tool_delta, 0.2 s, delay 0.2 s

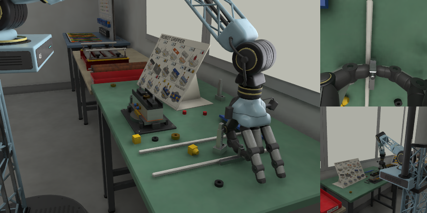R 234 402 663, 0 100 1, 36 0 -93, 7, tips 0 -18 157, 30 118 162, 0 12 159, -30 118 163. Base. Camera 423, 0 36 93, 100 -1 0

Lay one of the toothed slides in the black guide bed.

R500500473500500500493t500508496i500487508m500488493r500487509 B500500500
